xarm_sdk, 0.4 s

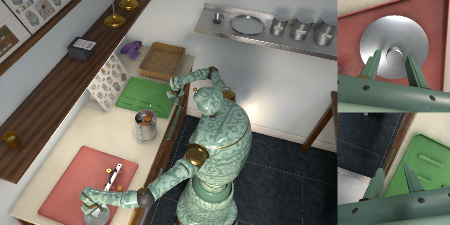R 447 -242 93, 0 1 -100, 68 74 0, 38. L 465 633 41, -1 1 -100, 30 95 0, 48. Base. Camera -116 998 1556, 29 -59 -75, -88 -47 4
right.set_servo_cartesian([446.7, -242.3, 92.8, 179.7, -0.6, 137.5])
right.set_gripper_position(297)
left.set_servo_cartesian([464.6, 633.0, 40.7, 179.8, -0.9, 162.3])
left.set_gripper_position(370)
base.move(0.0, 0.0, 0.0)

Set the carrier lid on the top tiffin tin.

right.set_servo_cartesian([446.3, -241.8, 93.3, 179.7, -0.6, 137.5])
left.set_servo_cartesian([465.1, 633.4, 28.9, 179.6, -0.8, 162.3])
